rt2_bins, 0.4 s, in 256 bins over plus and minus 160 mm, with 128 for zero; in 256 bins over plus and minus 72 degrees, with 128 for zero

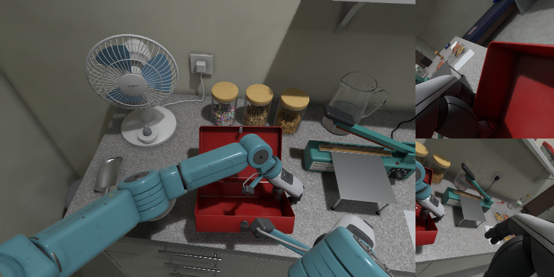R 478 6 312, 0 0 -100, 100 0 0, 96, tips 15 -12 123, 21 106 124, 4 106 125. L 636 166 47, 1 -2 -100, -62 78 -3, 0, tips 17 -41 123, 19 -54 125, 6 -51 124. Camera 252 19 762, 39 51 -77, 79 -61 -1

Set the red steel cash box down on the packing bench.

0 128 128 128 128 128 128 0 128 128 128 128 128 128 128 128 128 127 129 109 129 129 128 255 127 129 129 128 127 128 128 129 127
